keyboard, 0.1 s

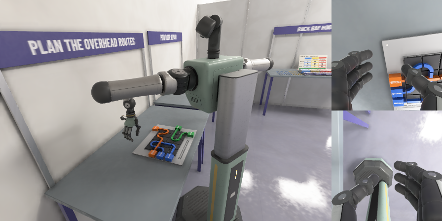R 507 587 1339, 5 100 -1, 99 -5 -9, 26, tips 0 -23 145, 23 21 146, 0 21 146, -23 21 146. L -255 586 910, -3 100 -5, 58 6 81, 50, tips 0 35 145, 23 -33 146, 0 -33 147, -23 -33 146. Base. Camera 1550, -2 41 91, 100 6 0

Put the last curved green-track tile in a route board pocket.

L> a23 s11 q8
